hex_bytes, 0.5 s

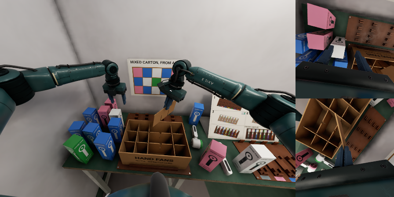R 99 340 392, -19 98 -3, -67 -11 73, 2. L -174 361 464, 1 100 6, 99 0 -13, 64. Base. Head 5 36. Camera 577, 0 59 81, 100 0 0

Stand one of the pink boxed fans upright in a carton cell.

ADA67A83B9888923EEFFEAFA3BD8BD80073F84B6AF800800800800800
